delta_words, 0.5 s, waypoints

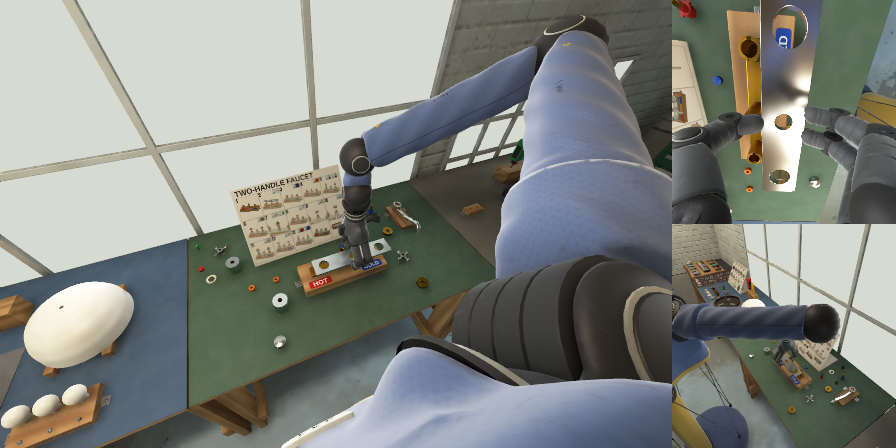R 54 681 525, 0 100 -1, 38 -1 -93, 46, tips 0 -36 160, 15 33 161, -15 33 161. Base. Camera 828, 0 71 70, 100 0 0

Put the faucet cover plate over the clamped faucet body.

R left 29 down 11 away 46 tipnear 1 close 15t500510496i500494498m500492497 B500500500
